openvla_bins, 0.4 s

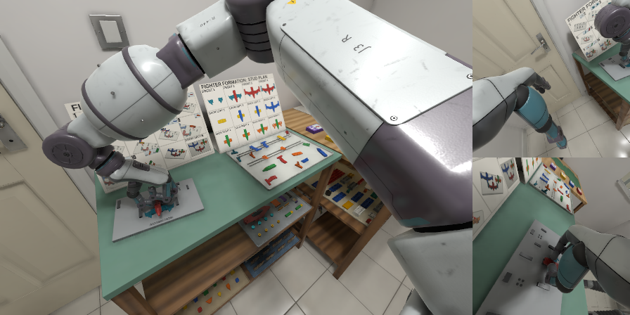R -234 141 528, -2 88 47, 94 -14 31, 1, tips 24 43 134, 27 74 135, 9 56 79. L -489 153 139, 0 81 58, 55 49 -68, 119, tips 22 14 152, 30 -130 154, 6 -130 154. Base. Head -34 36. Camera 449, 0 -81 -58

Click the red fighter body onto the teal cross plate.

128 132 131 127 127 130 0 128 128 128 128 128 128 128 128 128 128 128 128 128 128 128 255 128 128 128 128 128 128 128 128 128 128 128 128 128 128
